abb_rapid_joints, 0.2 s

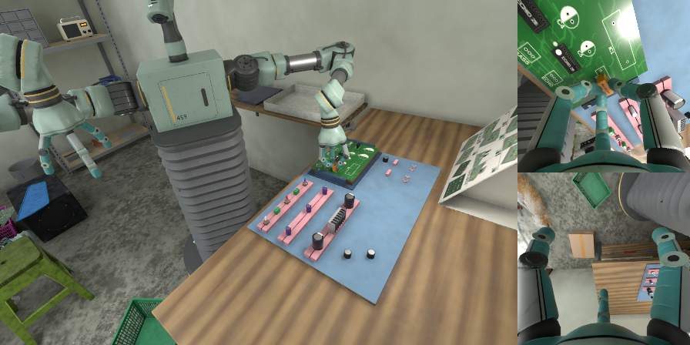R joints 111 58 -75 122 -119 143 103, 354 -282 318, 0 0 -100, 0 100 0, 142, tips 0 -82 147, 71 41 147, -71 41 147. L joints 54 91 -69 133 -135 90 54, 321 433 65, 15 7 -99, 80 58 16, 7, tips 0 16 146, 6 -8 142, -6 -8 142. Torso joints 336. Base. Camera 996 19 624, -79 16 -59, 28 95 -12
T_ROB_R: MoveAbsJ [110.7,58.4,-75.1,121.8,-118.7,143.5,103.4], vmax, fine, tool0;
T_ROB_R: g_MoveTo 142.1;
T_ROB_R: Set_thumb [0.0,-81.8,146.7];
T_ROB_R: Set_index [70.7,40.8,146.7];
T_ROB_R: Set_middle [-70.7,40.8,146.7];
T_ROB_L: MoveAbsJ [54.3,90.8,-68.6,133.0,-135.1,90.1,54.2], vmax, fine, tool0;
T_ROB_L: g_MoveTo 7.1;
T_ROB_L: Set_thumb [0.0,15.6,146.0];
T_ROB_L: Set_index [5.6,-7.8,142.1];
T_ROB_L: Set_middle [-5.5,-7.8,142.2];
Set_torso [336.3];
Set_base [0.0,0.0,0.0];

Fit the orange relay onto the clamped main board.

T_ROB_R: MoveAbsJ [110.7,58.3,-75.2,121.7,-118.8,143.5,103.4], vmax, fine, tool0;
T_ROB_L: MoveAbsJ [53.5,90.4,-69.4,132.3,-135.4,88.8,54.6], vmax, fine, tool0;
T_ROB_L: g_MoveTo 0.0;
T_ROB_L: Set_thumb [0.0,-1.8,137.9];
T_ROB_L: Set_index [-3.9,2.1,134.9];
T_ROB_L: Set_middle [3.2,2.4,135.5];
Set_base [-0.1,-0.1,0.0];
